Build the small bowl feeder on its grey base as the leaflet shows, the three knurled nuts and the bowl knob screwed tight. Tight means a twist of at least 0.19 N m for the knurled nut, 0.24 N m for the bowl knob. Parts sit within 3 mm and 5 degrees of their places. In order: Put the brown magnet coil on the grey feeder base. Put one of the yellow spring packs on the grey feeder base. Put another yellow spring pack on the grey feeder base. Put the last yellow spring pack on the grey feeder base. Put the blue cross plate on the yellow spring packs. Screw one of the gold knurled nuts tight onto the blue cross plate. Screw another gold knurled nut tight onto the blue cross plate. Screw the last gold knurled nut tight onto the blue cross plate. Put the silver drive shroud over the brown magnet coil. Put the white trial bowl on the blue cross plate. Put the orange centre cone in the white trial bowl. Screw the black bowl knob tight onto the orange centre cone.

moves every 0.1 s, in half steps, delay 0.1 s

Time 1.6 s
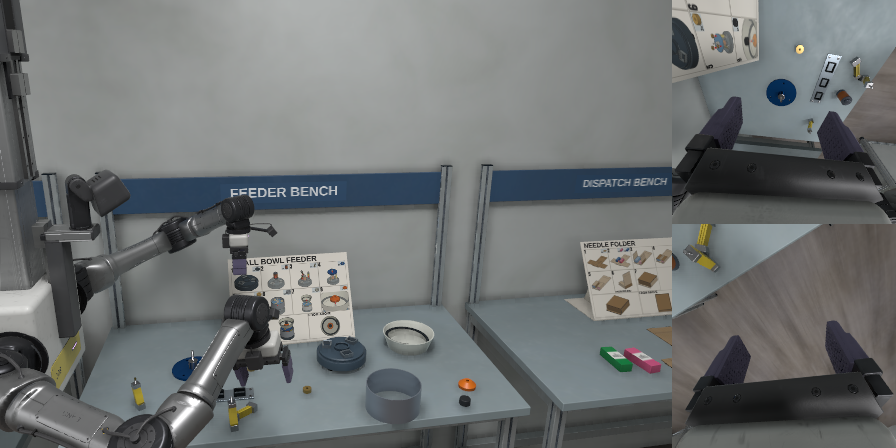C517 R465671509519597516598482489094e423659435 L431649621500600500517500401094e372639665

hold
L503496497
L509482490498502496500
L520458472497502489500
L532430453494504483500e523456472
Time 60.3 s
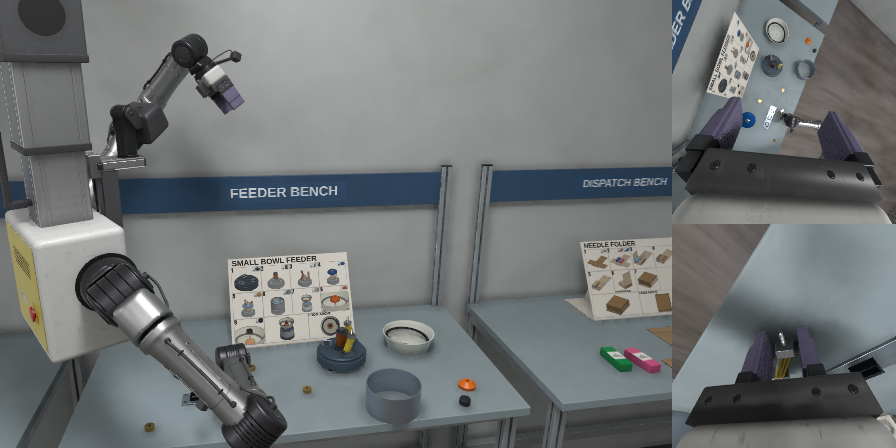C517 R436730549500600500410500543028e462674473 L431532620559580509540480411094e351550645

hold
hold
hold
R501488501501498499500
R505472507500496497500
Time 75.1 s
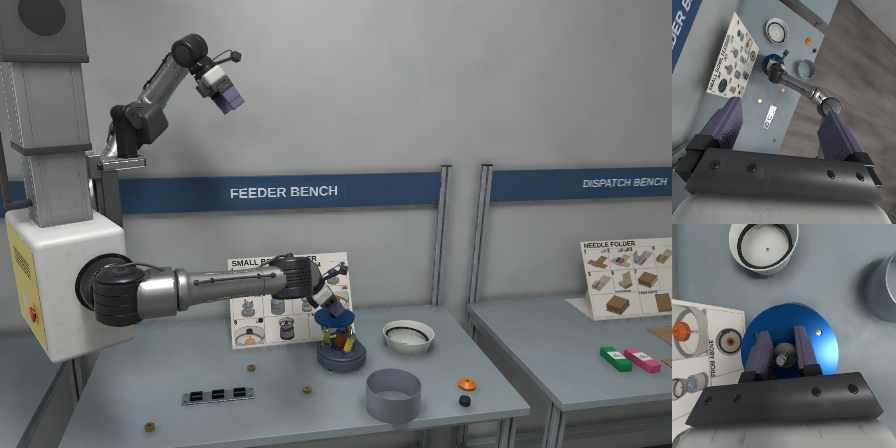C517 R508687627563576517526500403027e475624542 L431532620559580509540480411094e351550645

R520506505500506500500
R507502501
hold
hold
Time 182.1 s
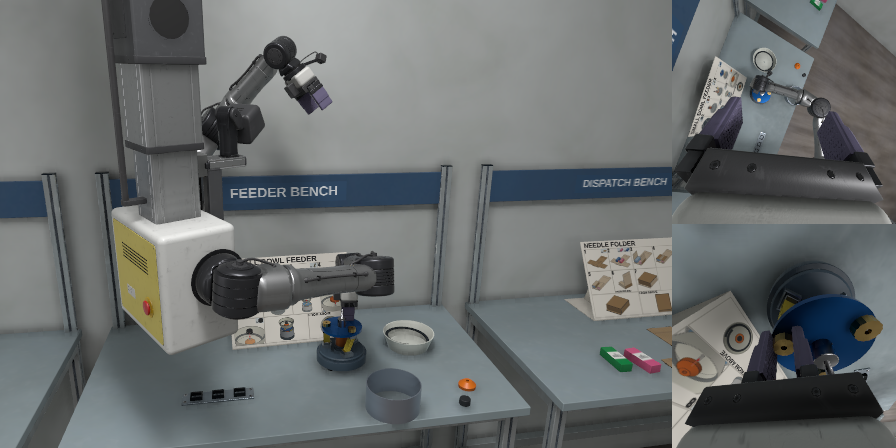C517 R513698638500600501495501400022e527629561 L490532630559580508540480410094e410550655

R500500497499610501500
R500500497499610501500
R500500497499612501500
R499500499499612501500e499500501
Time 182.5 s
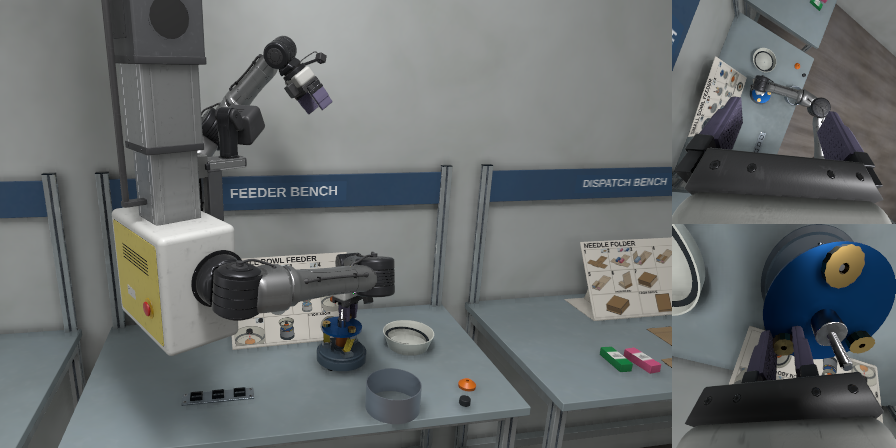C517 R513698638500600501423501436022e527630561 L490532630559580508540480410094e410551655

R499500499499610501500
R499500499499610501500
R499500499499612501500e500498500
R499500499499610501500
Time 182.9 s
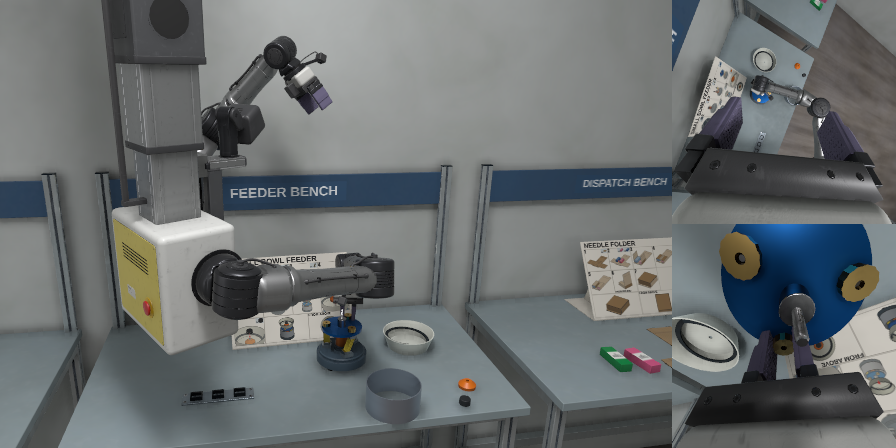C517 R513698638501600501401501514022e527630561 L490532630559580508540480410094e410551655

R499500499499610501500
R499500499500612503500
R499500499500612503500e501498499
R499500499500610500500
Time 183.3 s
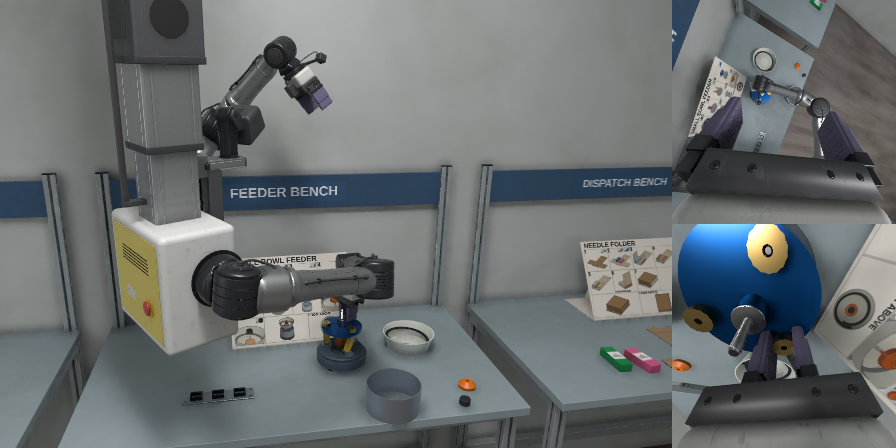C517 R513699638500600500444500583022e527631561 L490532630559580508540480410094e410551655

R497500500500610500500
R497500500501610501500
R497500500500610503500e500502500
R499500501500610503500
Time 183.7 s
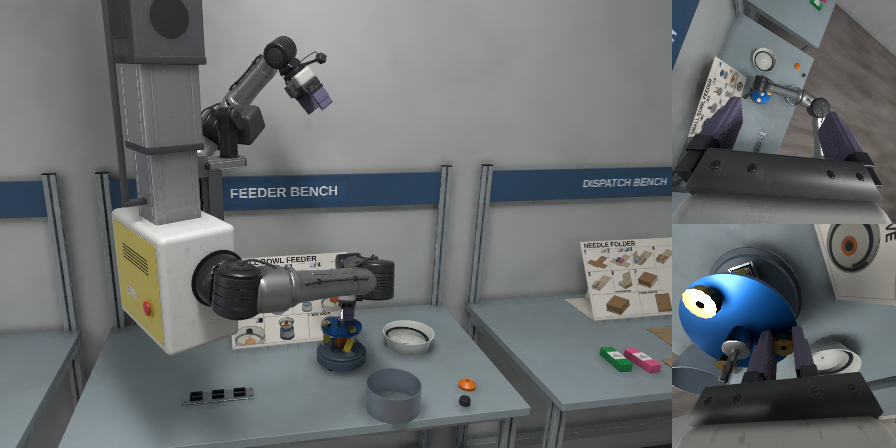C517 R513699638501600500522500597022e527631560 L490532630559580508540480410094e410551655

R499500501500604500514
R499500501500570500509
R499500501501532501500
R500500500501510501500
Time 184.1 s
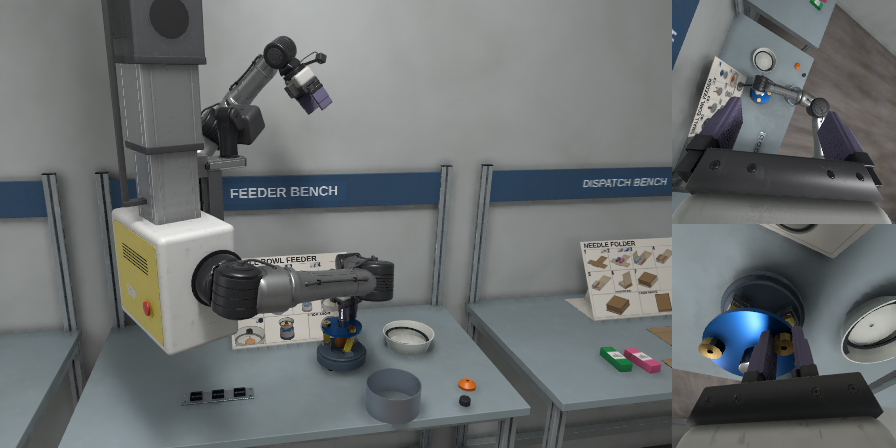C517 R513699638500600500575500566022e526632560 L490532630559580508540480410094e410551655

R500500500501494501500
R500500500500454500500e500492503
R500500500500412500500
R500500500500392500500
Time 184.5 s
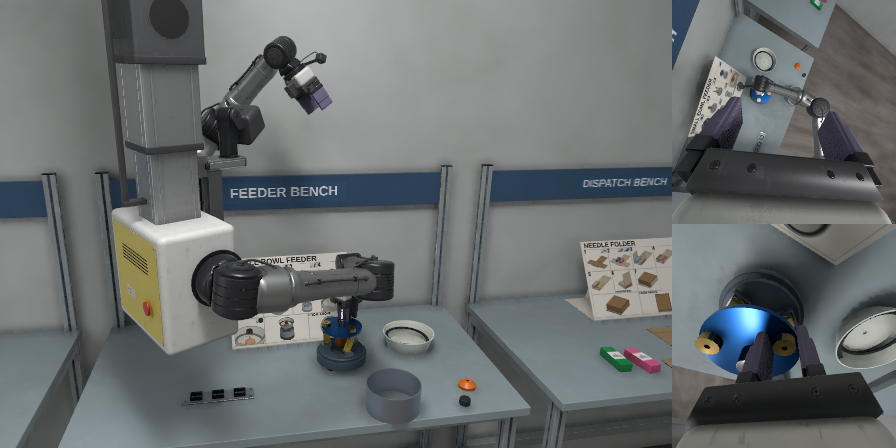C517 R513699638500600500560500580031e527632560 L490532630559580508540480410094e410551655

R500500500500388500500e500496500
R500500500500388500500
R500498500500390500500
R500500500500388500500e500494500
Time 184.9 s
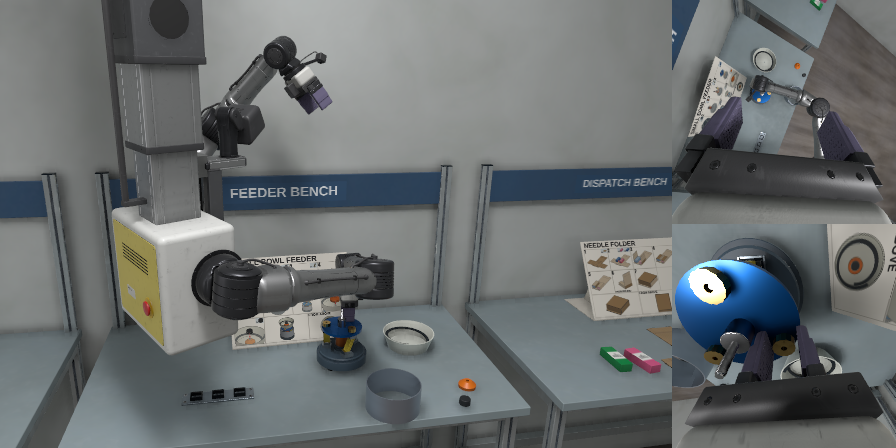C517 R513699638500600500480500598031e526631561 L490532630559580508540480410094e410551655

R501500499500388500500
R500498500500388500500
R500500500500390500500e500498500
R500500500500390500500
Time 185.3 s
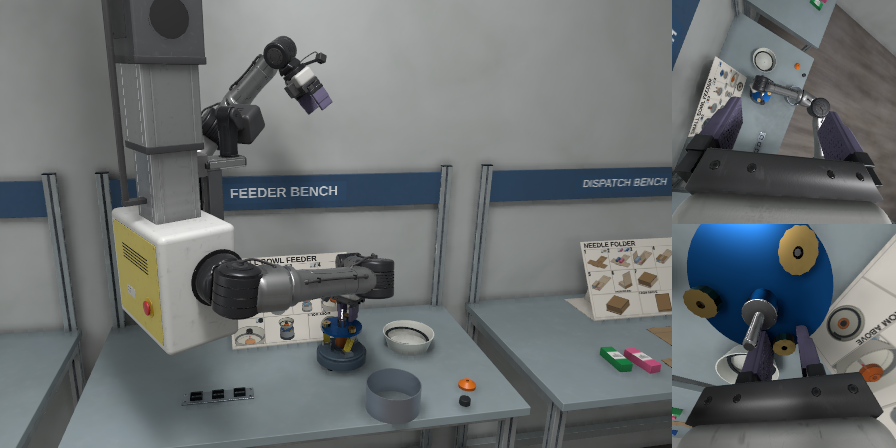C517 R513698638500600500414500551031e527631561 L490532630559580508540480410094e410550655

R500500500500388500500e500492503
R500500500500388500500
R500500500500388500500
R500500500500388500500e500498500
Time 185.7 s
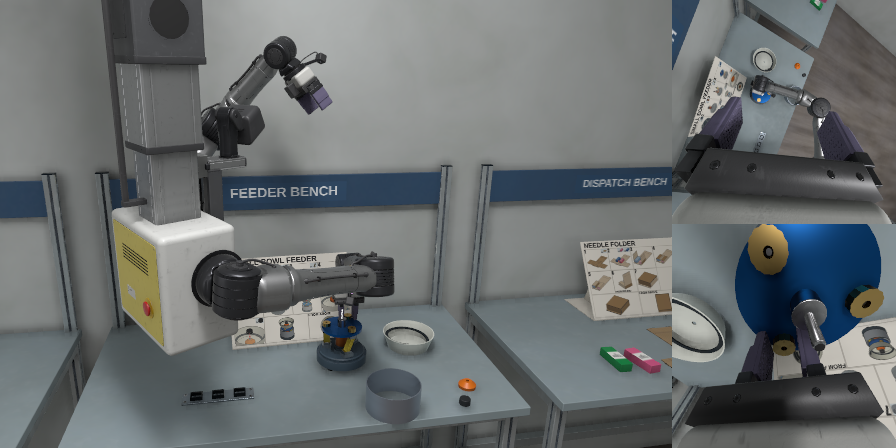C517 R513698638500600500405500470031e527630561 L490532630559580508540480410094e410551655

R500500500500388500500
R500498500500390500500
R500500500500390500500e500496500
R500500500501388501500
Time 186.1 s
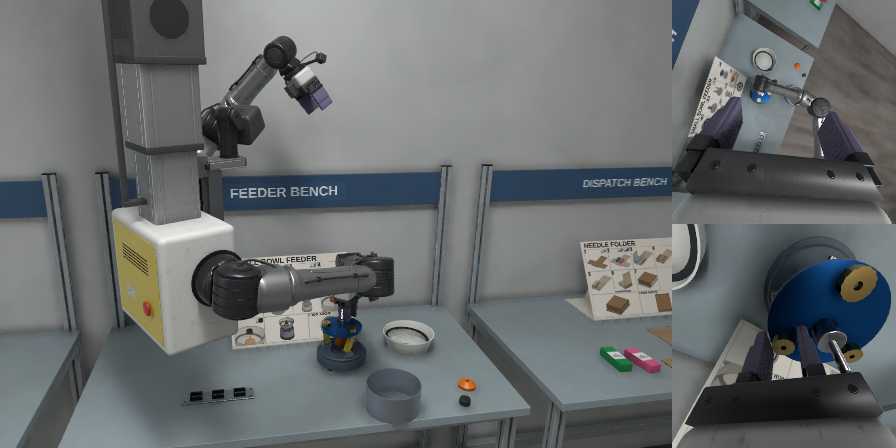C517 R513698638500600500458500409031e527630561 L490532630559580508540480410094e410551655

R501500501501388501500e500496500
R500500500500388500500
R499500501501388499500
R500500500501388499500e501496499
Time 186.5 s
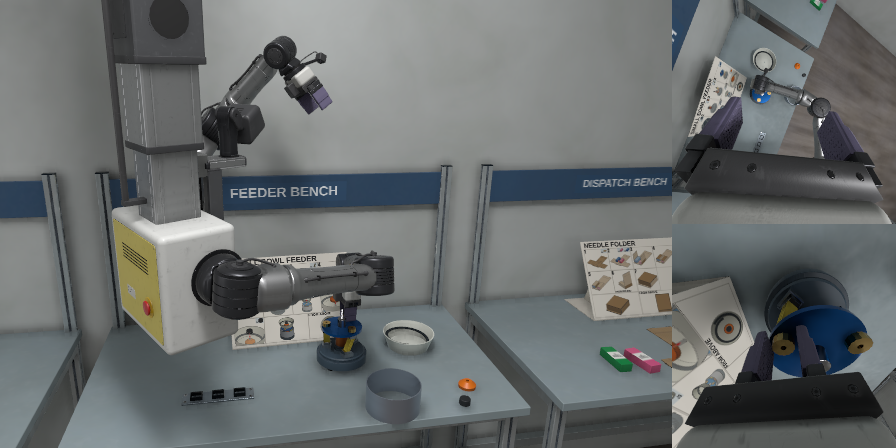C517 R513698638500600500540500408031e527629561 L490532630559580508540480410094e410550655

R500500500500388500500
R500498500500390500500
R500500500500398500469e500496500
R500502500500434500500
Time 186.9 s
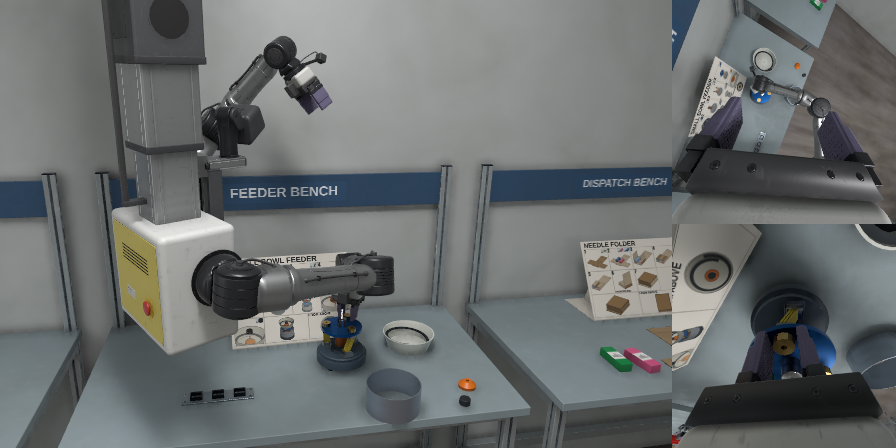C517 R513698638500600500594500467031e527629561 L490532630559580508540480410094e410551655

R500502500500476500500
R500502500
hold
hold
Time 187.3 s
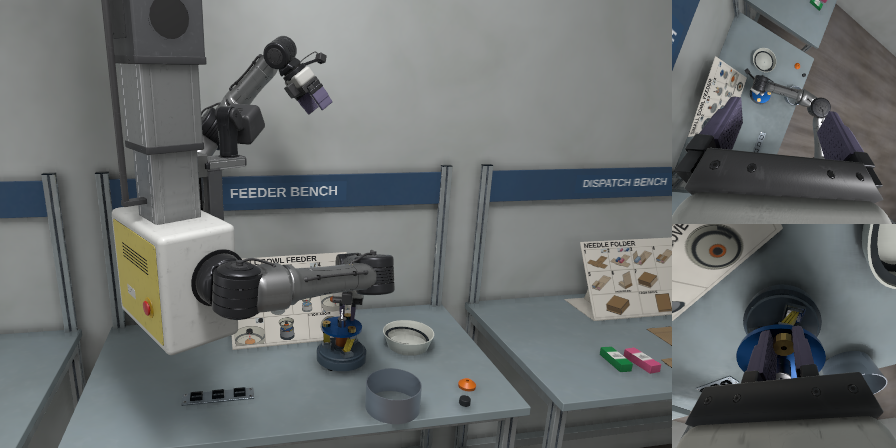C517 R513699638500600500599500486022e526628561 L490532630559580508540480410094e410551655

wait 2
R500500500500546500500
R500500500500592500500
R500500500500610500500e500500500
R500500500500610500500
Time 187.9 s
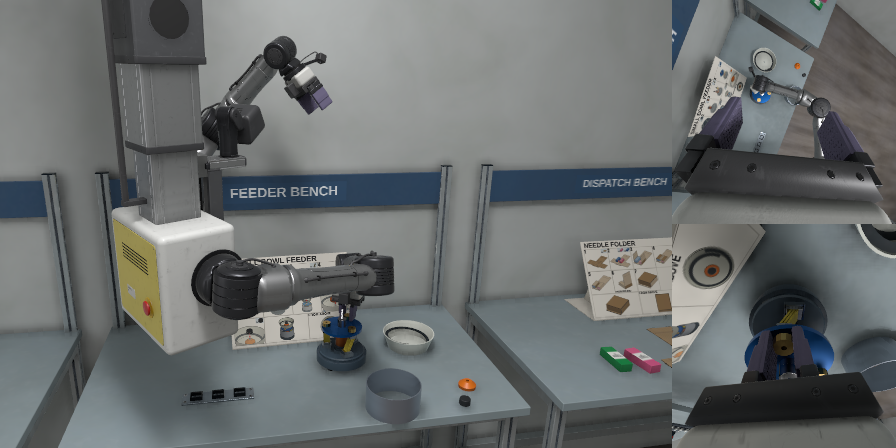C517 R513699638500600500589500454022e527629561 L490532630559580508540480410094e410551655

R500500500500610500500e500498500
R500500500499610501500
R500500500499610501500
R500500500499612501500e500500500
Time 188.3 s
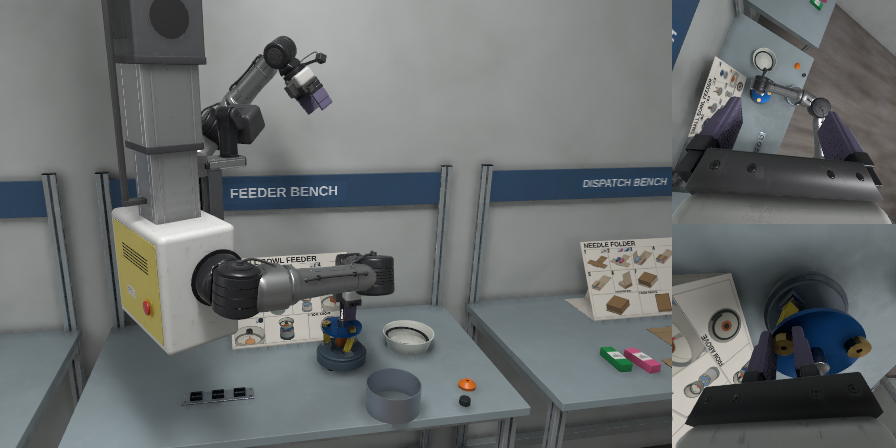C517 R513699638500600500527500404022e526629561 L490532630559580508540480410094e410550655

R500500500499612501500
R500500500500610500500
R499500499500610500500e500500500
R499500499499612501500
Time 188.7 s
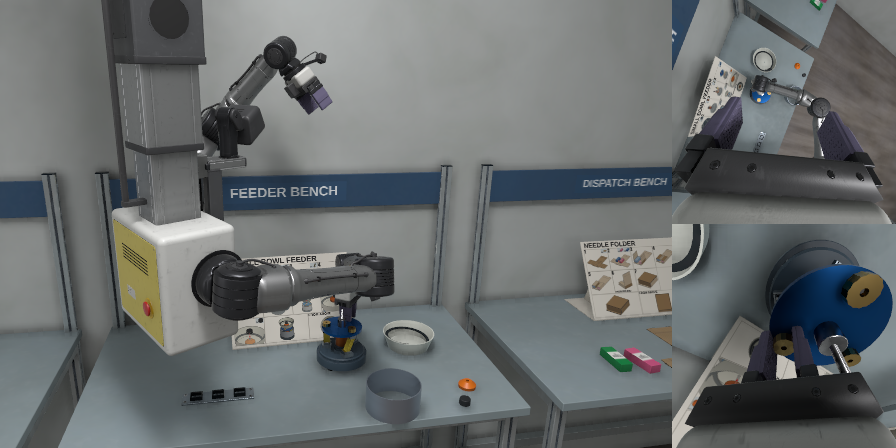C517 R513699638500600500447501415022e527630561 L490532630559580508540480410094e410551655

R499500499499612501500
R499500499499610501500e500500500
R499500499500610503500
R499500499500610503500
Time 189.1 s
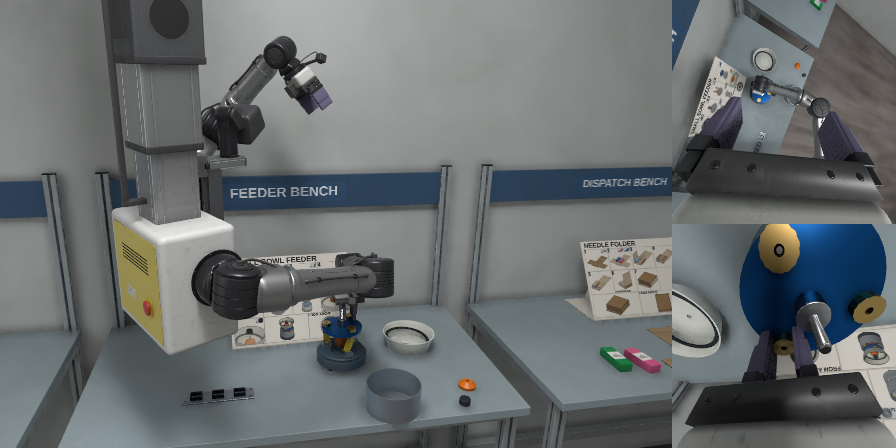C517 R513699638501600500402501483022e527630561 L490532630559580508540480410094e410551655

R499500499499612501500e500502497
R499502499499612501500
R500502500500610503500e500500500
R500502500501610501500
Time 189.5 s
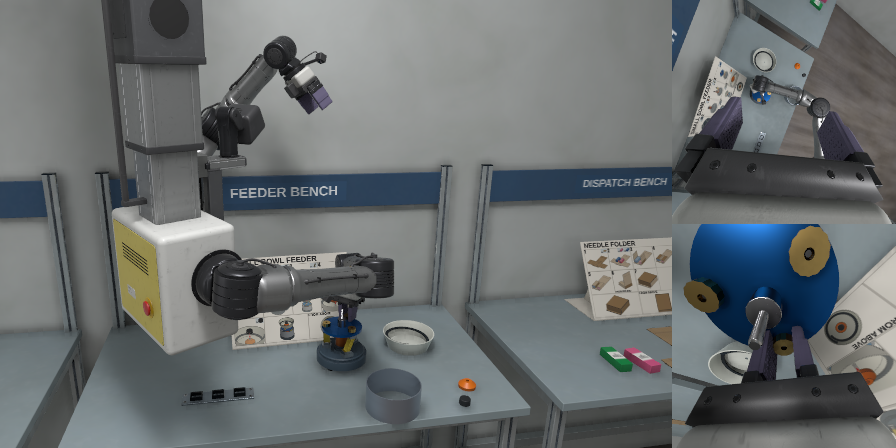C517 R513699638501600500421500561022e526631561 L490532630559580508540480410094e410551655

R500500500500610500500
R500500500500610500500
R500500500501612501500e501502499
R500500500501612501500
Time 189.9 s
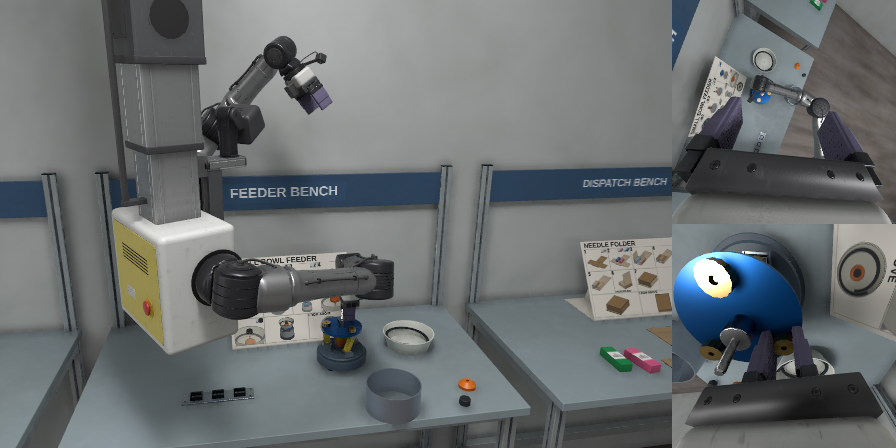C517 R513699638500600500491500600022e526632561 L490532630559580508540480410094e410551655

R500502500500610500500
R499502501500602500515e500502497
R500500500500570500509
R500500500500532500500
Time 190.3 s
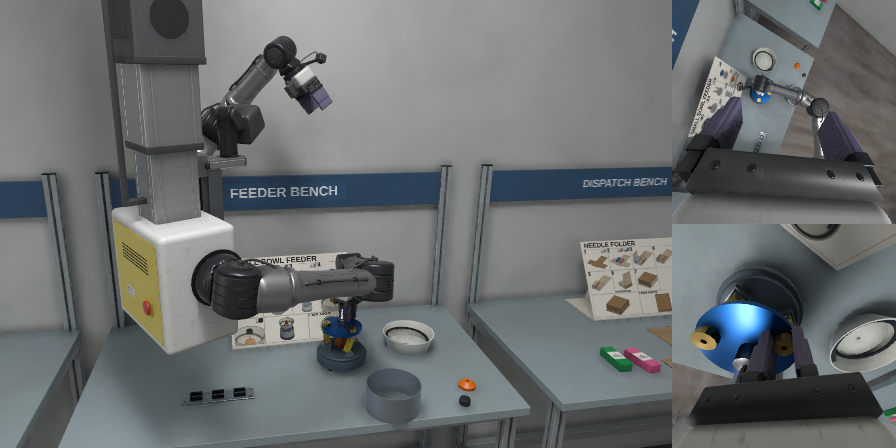C517 R513699638500600500566500575022e526632560 L490532630559580508540480410094e410551655

R500500500500510500500
R500500500500494500500
R500500500500454500500
R500500500500412500500
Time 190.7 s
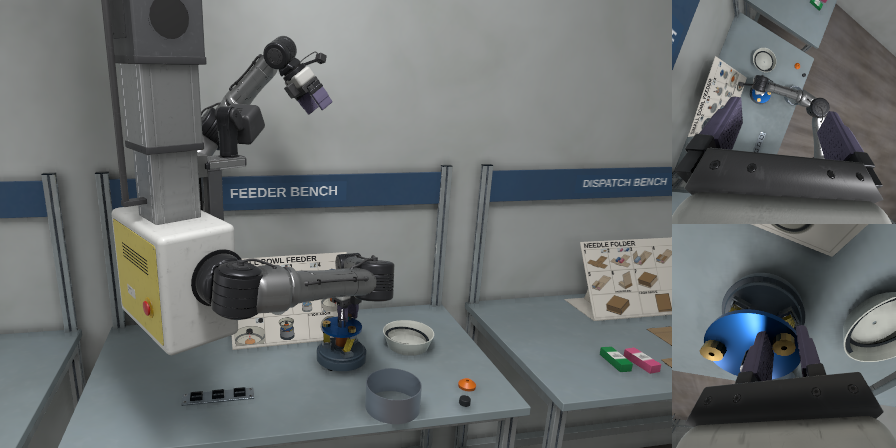C517 R513699638500600500575500566031e526632560 L490532630559580508540480410094e410551655

R500500500500392500500e500492503
R500500500501388501500
R500500500501388501500
R499500499500388500500e500496500
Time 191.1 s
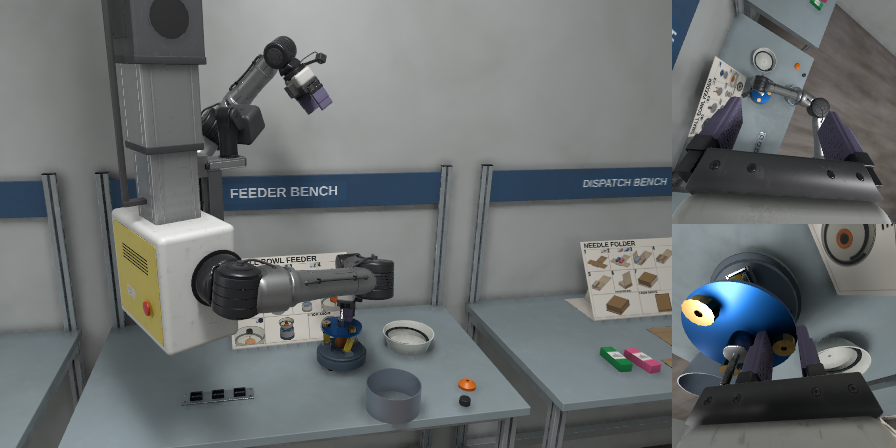C517 R513699638500600500512500599031e527631560 L490532630559580508540480410094e410551655

R500500500500388500500
R500500500500388500500
R500500500500388500500e500496500
R500498500501390499500
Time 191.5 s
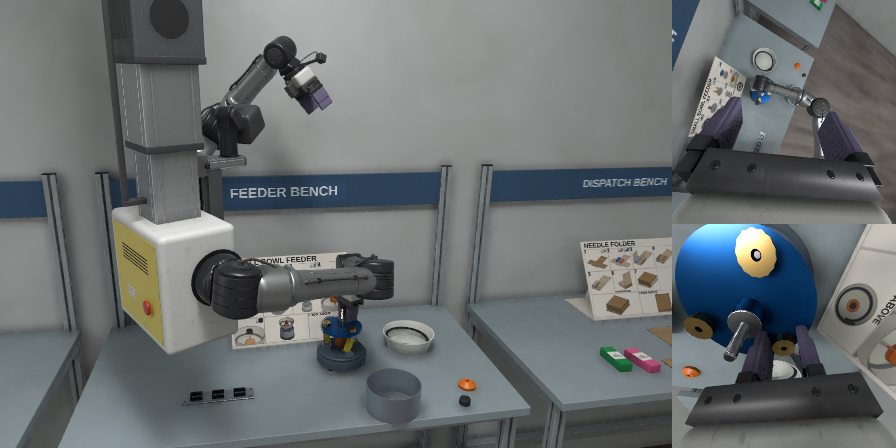C517 R513699638500600500434500575031e526631560 L490532630559580508540480410094e410550655

R501498501501390499500e501492499
R501500499500388500500
R500500500500388500500
R500500500500388500500e500494500
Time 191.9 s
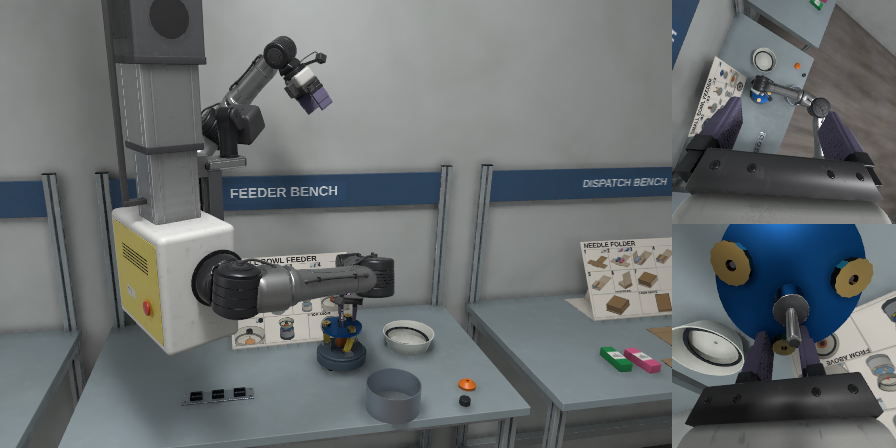C517 R513699638500600500400500501031e527630561 L490532630559580508540480410094e410551655

R500500500500388500500
R501500501500388500500
R500500500500388500500e499496504
R500500500501388499500
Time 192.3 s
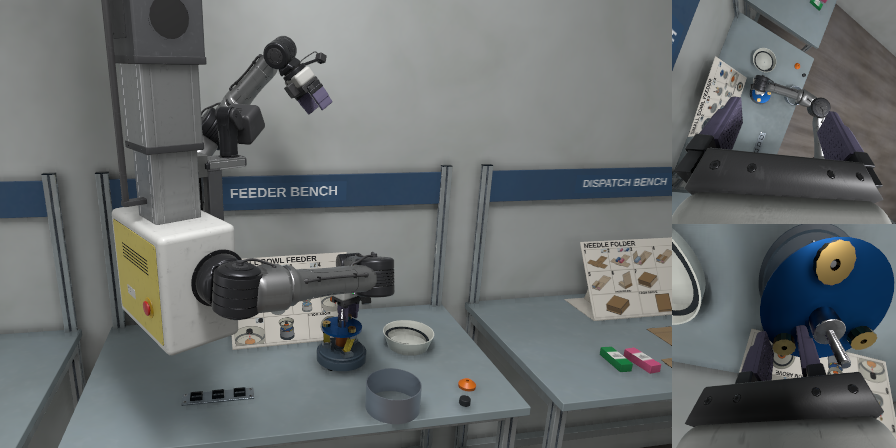C517 R513699638500600500432500426031e527630561 L490532630559580508540480410094e410551655

R500500500501390499500
R500500500500390500500e500498500
R499500501500388500500
R499500501500388500500
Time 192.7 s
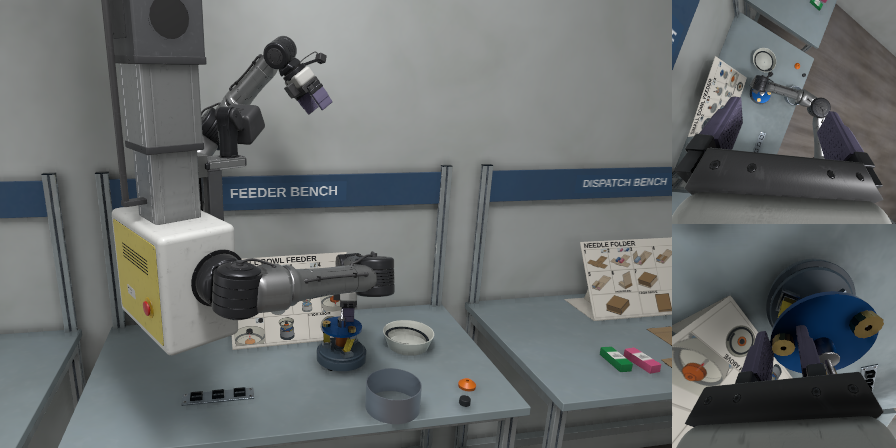C517 R513699638500600500509500400031e527629561 L490532630559580508540480410094e410551655

R500500500500388500500e500496500
R500500500500388500500
R500498500500390500500
R500500500500396500469e500496500
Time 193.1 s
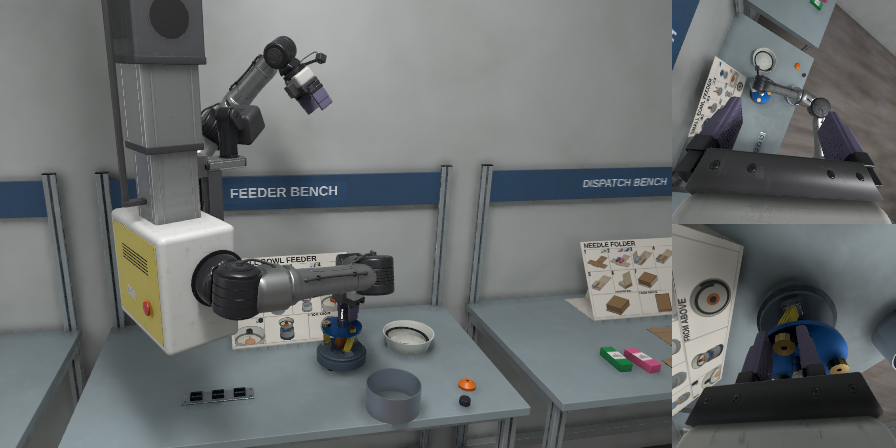C517 R513699638500600500580500441031e526629561 L490532630559580508540480410094e410551655

R500502500500434500500
hold
hold
hold
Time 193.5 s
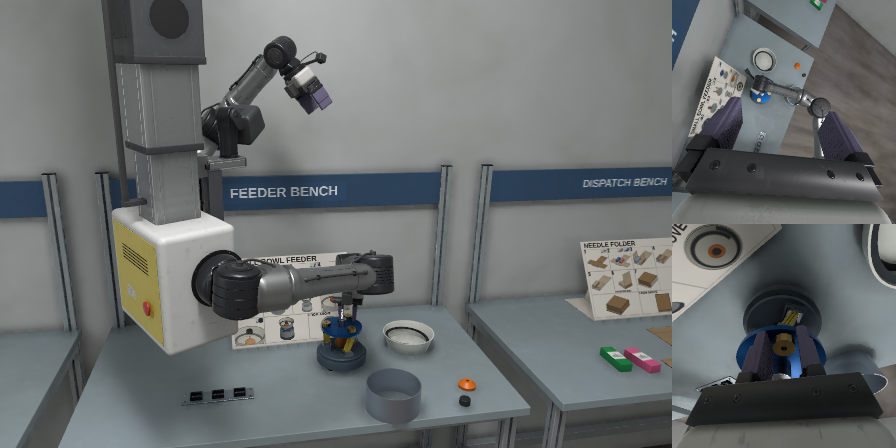C517 R513699638500600500599500486031e526629562 L490532630559580508540480410094e410551655

hold
hold
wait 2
R500500500500544500500
R500500500500590500500
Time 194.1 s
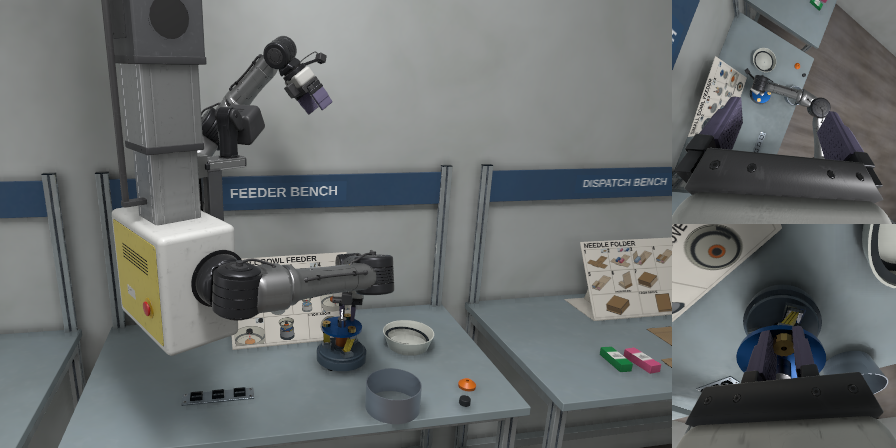C517 R513699638500600500599500486023e526629562 L490532630559580508540480410094e410551655

R500500500500608500500e501498496
R500500500500608500500
R500500500500608500500
R500500500500610500500e500500500
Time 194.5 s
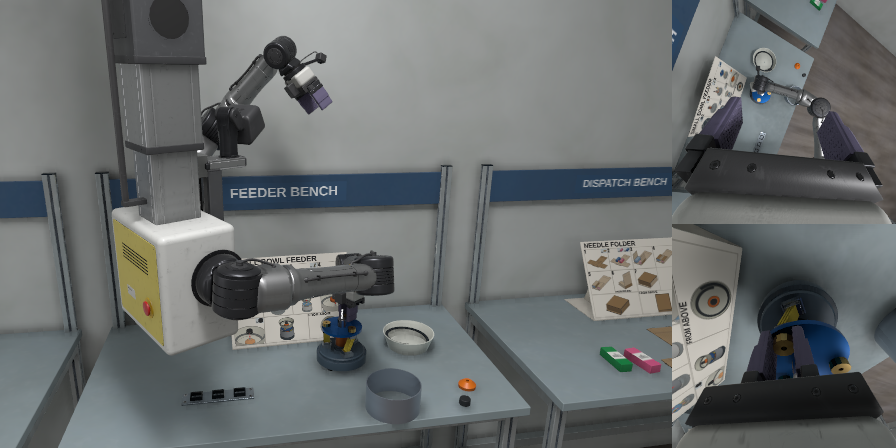C517 R513699638500600500564500423023e526629561 L490532630559580508540480410094e410551655

R500500500500608500500
R500500500500608500500
R500500500499610501500e500500500
R500500500499610501500
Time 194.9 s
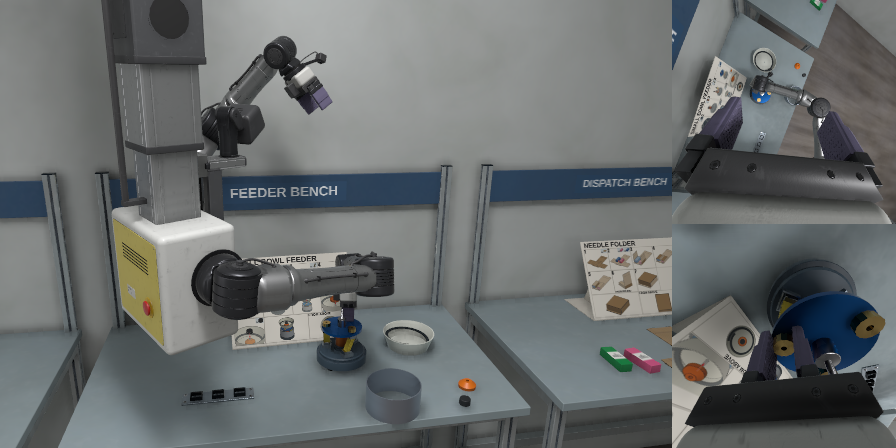C517 R513699638500600500488501401023e527630561 L490532630559580508540480410094e410551655

R500500500500608500500
R500500500500608500500e500500500
R500500500500608500500
R500500500499608501500
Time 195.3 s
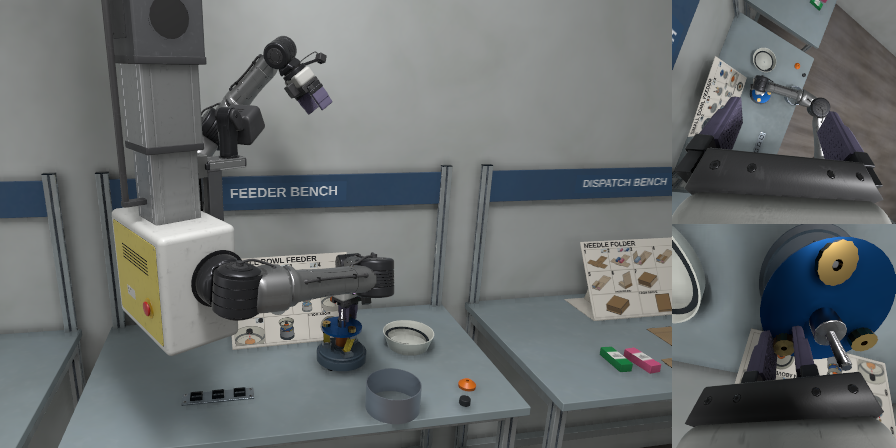C517 R513699638500600500419500441023e527630561 L490532630559580508540480410094e410551655

R500500500499610501500e500500497
R500500500500610500500
R500500500500608500500
R500500500499608501500e500502497
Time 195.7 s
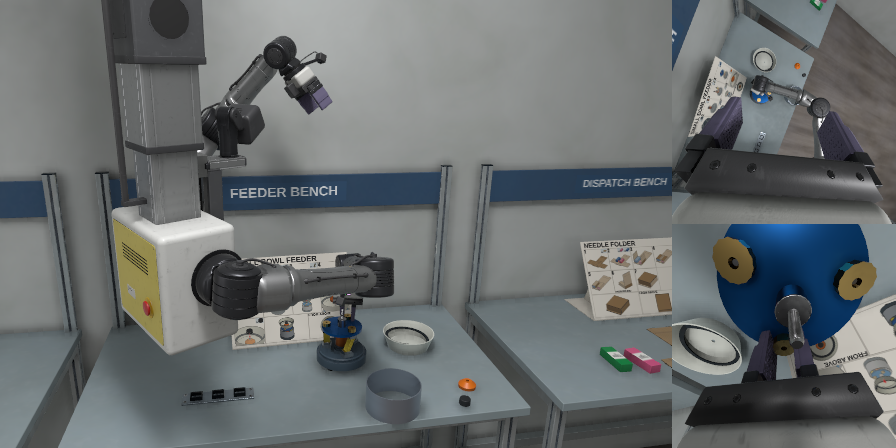C517 R513699638500600500402500518022e526630561 L490532630559580508540480410094e410551655

R500500500499610501500
R500500500500610500500
R500500500500612500500e500502500
R500500500500612500500
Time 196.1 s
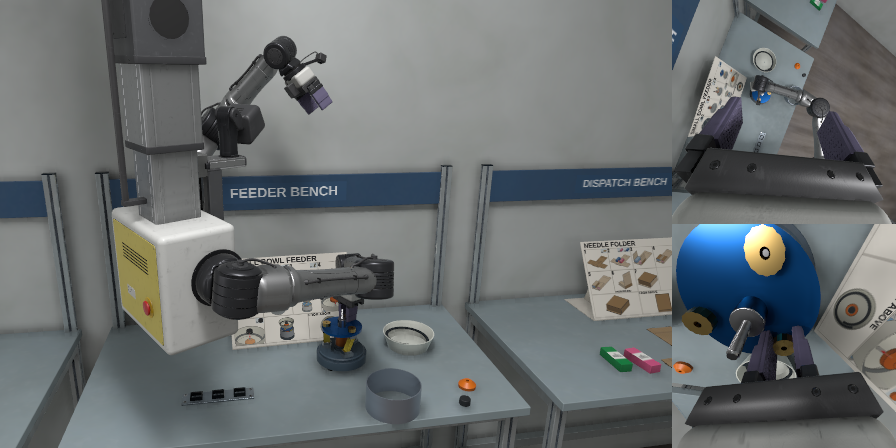C517 R513699638500600500445500583023e526631561 L490532630559580508540480410094e410550655

R500500500500612500500e500502500
R500500500500612500500
R500500500500610500500e500502500
R500500500500602500500
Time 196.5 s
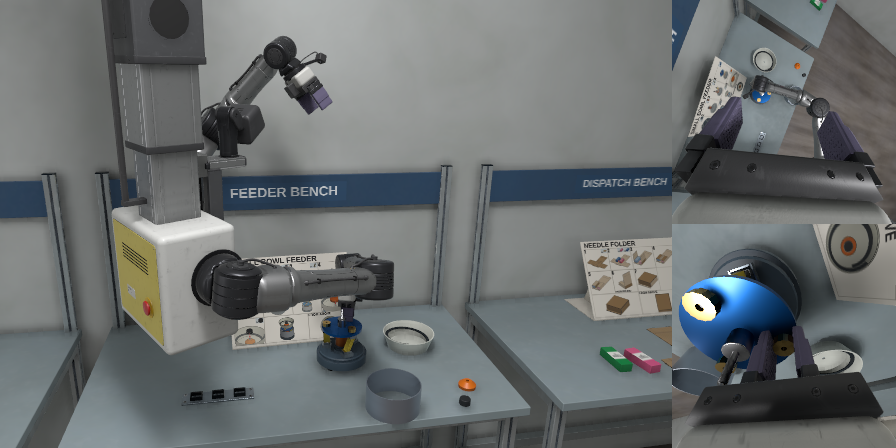C517 R513699638500600500524500597024e526632561 L490532630559580508540480410094e410551655

R500500500500566500500
hold
hold
hold
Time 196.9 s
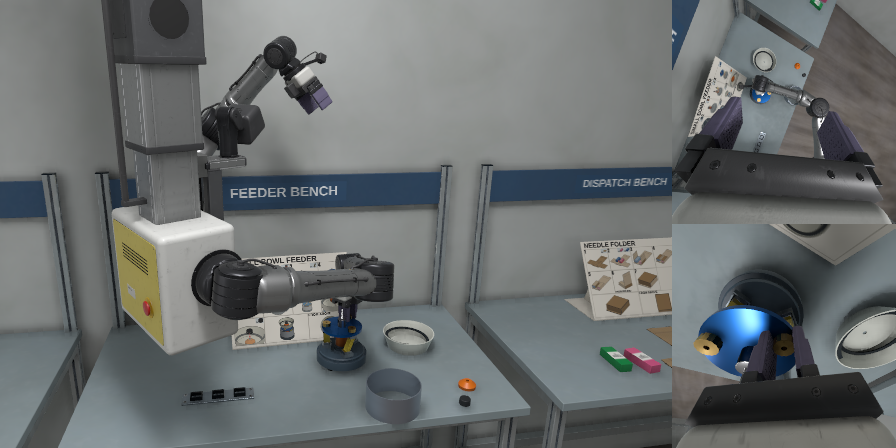C517 R513699638500600500567500574023e526632560 L490532630559580508540480410094e410551655

R500500500500538500500
R500500500500572500500e501498496
R500500500500554500500
R500500500500522500500
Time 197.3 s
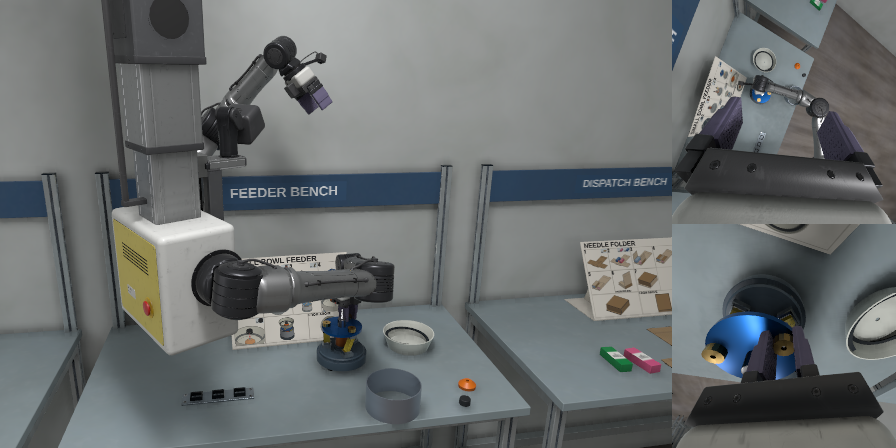C517 R513699638500600500583500555024e526632560 L490532630559580508540480410094e410551655

hold
hold
R500500500500502500515
R500500500500502500508
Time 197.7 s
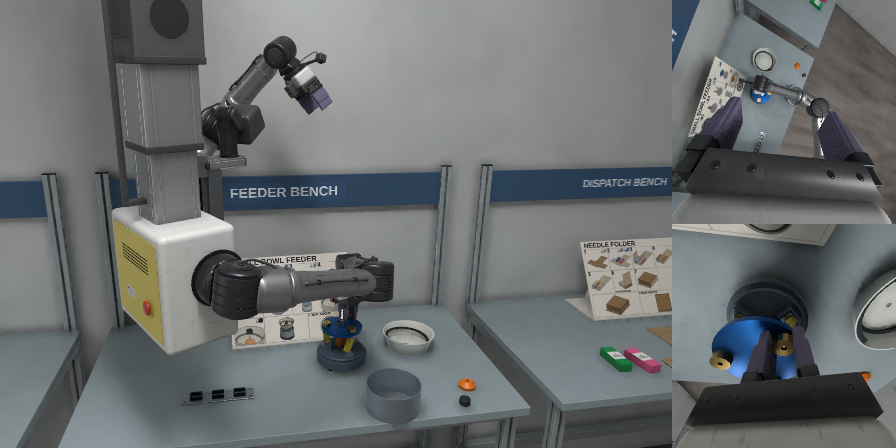C517 R513699638500600500588500547023e526632560 L490532630559580508540480410094e410551655

hold
hold
R499502499500492500500
R499500499500454500500
